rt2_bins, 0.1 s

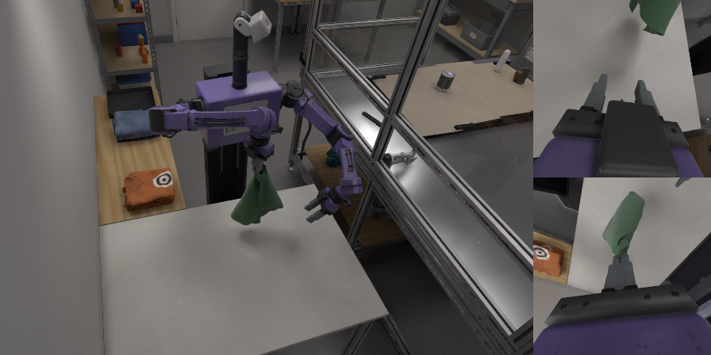R 475 -96 405, 0 0 -100, 87 50 0, 2. L 564 109 167, -21 -61 -77, -93 36 -3, 52. Base. Camera 1357 -528 1329, -63 34 -70, 41 91 7

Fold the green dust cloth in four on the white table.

0 127 128 130 128 128 138 255 125 128 129 124 129 131 115 128 128 128
